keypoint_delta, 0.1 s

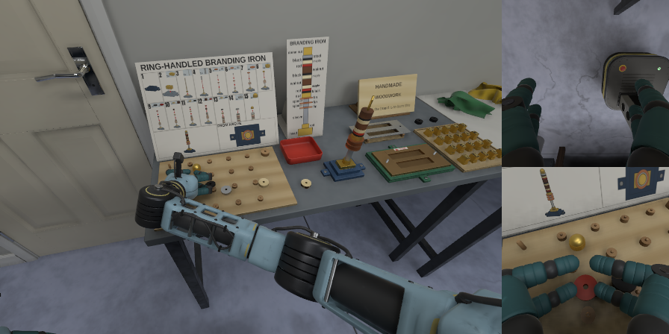R -163 492 450, 12 53 84, 99 0 -14, 9, tips 19 -13 107, 19 12 106, -19 17 109, -19 -17 109. L -401 514 37, 0 100 0, 98 0 21, 112, tips 19 66 131, 19 -66 131, -19 -66 131, -19 66 131. Base. Head -12 45. Camera 1302, 0 71 71, 100 0 0

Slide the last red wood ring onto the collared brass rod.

R500491501505500499495500500t500502499i500497499m500491495r500509495 L500500500500500500500500500 B500500500
